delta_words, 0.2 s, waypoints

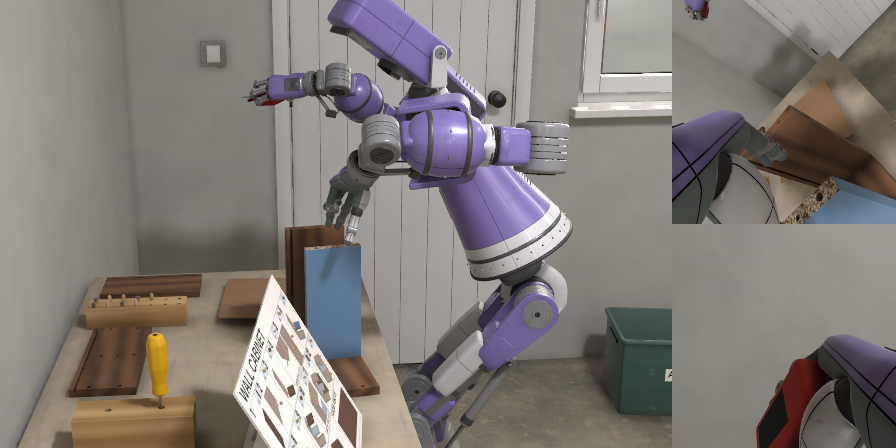R -190 399 2432, -54 34 77, -84 -16 -52, 33, tips 0 21 122, 25 65 125, 7 74 126, -14 66 121. L 6 517 1643, -30 95 -7, 23 0 -97, 96, tips 15 12 123, 23 -102 126, 6 -106 125, -10 -40 66. Base. Camera 791, 0 29 96, 100 1 0

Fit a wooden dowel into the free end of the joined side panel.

R right 1 close 15t514549477i495473487m498480493r503492498 L left 17 up 1 near 1 close 9t500488502i500504500m500507500r500500500 B500500500
